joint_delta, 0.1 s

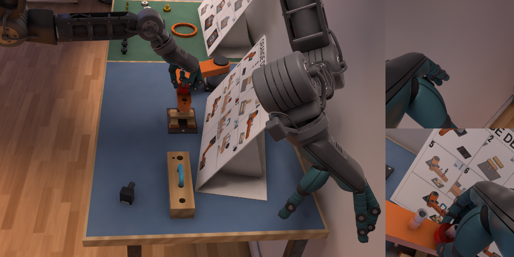R joints -16 26 -95 117 -28 -56 17, -80 90 898, -1 -1 -100, 17 98 -1, 28, tips 15 24 124, 24 67 125, 6 67 125, -10 40 59. L joints 29 19 -28 105 -9 -109 91, 585 240 1116, 26 -9 -96, -37 -93 -1, 96, tips 15 12 123, 21 -106 124, 4 -106 125, -13 -107 122. Torso joints 531. Camera 957 -28 1628, -75 11 -65, 9 99 7

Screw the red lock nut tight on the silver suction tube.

R362477559448229469783485t501519495i498490497m501491497r500501498 L501500499499499500500500
